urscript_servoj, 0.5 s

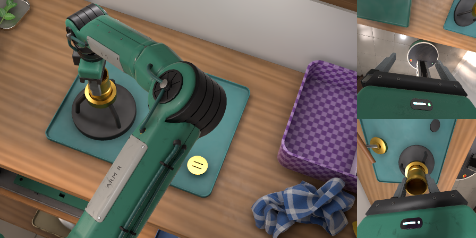R joints 117 17 -129 91 -62 62 136, 620 -85 914, 0 0 -100, -98 -20 0, 49. L joints 114 52 -84 126 -63 100 -102, 408 200 1100, -1 -1 -100, 0 -100 1, 110. Torso joints 566. Camera -34 -479 2095, 46 14 -88, 32 -95 2
servoj([2.0343, 0.3032, -2.2517, 1.5829, -1.0803, 1.0869, 2.3702]) # right
rq_move(140) # right
servoj([1.9862, 0.9051, -1.4719, 2.2043, -1.1012, 1.7430, -1.7856]) # left
rq_move(0) # left
set_torso([0.566])

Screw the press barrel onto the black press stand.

servoj([2.0667, 0.2739, -2.3074, 1.5820, -1.0238, 1.0461, 2.7793]) # right
rq_move(159) # right
servoj([1.9861, 0.9052, -1.4719, 2.2036, -1.1013, 1.7433, -1.7865]) # left
